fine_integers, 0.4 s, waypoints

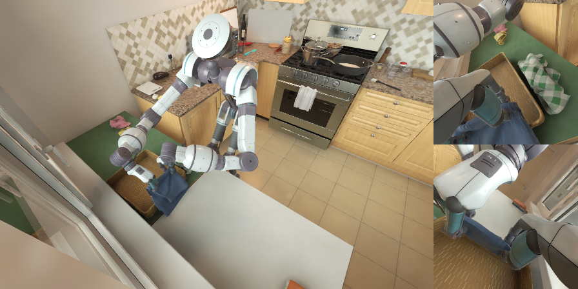R 805 71 889, -2 17 -99, -9 98 17, 2, tips 23 49 151, 29 72 154, 6 71 154. L 666 60 890, -2 15 -99, -9 99 15, 3, tips 20 -39 154, 32 -60 154, 7 -64 155. Base. Camera 1048 775 1859, -54 -45 -71, -61 79 -4
80469,7100,88937,1441,-31169,-2656,240,2305,4869,15123,2892,7171,15401,587,7125,15406,66593,5987,88973,1371,-31196,-2330,288,1968,-3907,15362,3224,-6039,15431,712,-6430,15490,0,0,0

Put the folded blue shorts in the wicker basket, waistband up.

80703,3770,87115,1444,-31116,-3209,0,2431,7057,14227,2887,5568,14772,618,6317,15025,66716,2629,87293,1423,-31127,-2926,0,2418,-7182,14170,2812,-4238,14618,638,-5361,14947,3,-1,0
